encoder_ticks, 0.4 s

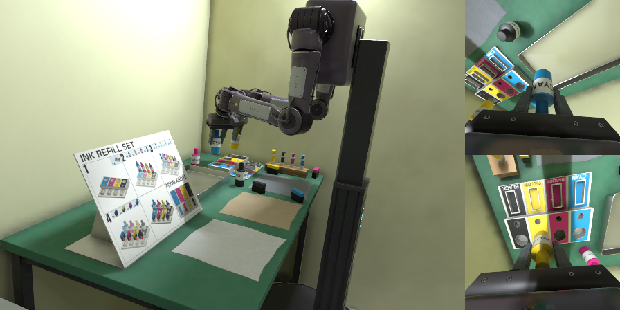R joints 3 0 -6 93 14 -90 -10, 488 -205 153, 10 0 -99, -4 100 0, 39. L joints -4 3 -12 104 -45 -77 24, 451 73 186, 29 -19 -94, 55 83 0, 40. Torso joints 945. Base. Camera -248 1350 499, 42 -87 -25, -89 -45 9
2080,2049,1982,3105,2205,1029,1931,39,2005,2077,1915,3235,1537,1167,2324,40,945,0,0,2048

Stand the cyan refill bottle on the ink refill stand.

2201,2035,2012,2897,2170,1055,1905,34,2002,2077,1915,3239,1536,1167,2325,34,945,0,0,2048
